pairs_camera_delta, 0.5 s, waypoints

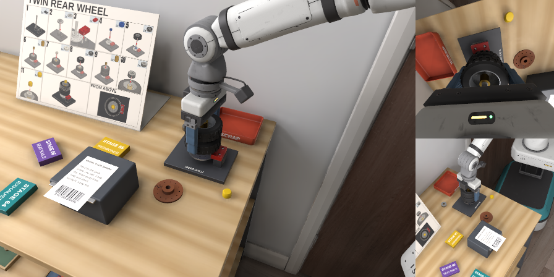R -10 -4 663, -5 77 64, -49 54 -69, 83. Camera 492, 4 -77 -63

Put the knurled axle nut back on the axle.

position x=+0 y=+1 z=+1 rotation rx=+0.0 ry=+0.0 rz=+0.0 grip=+12
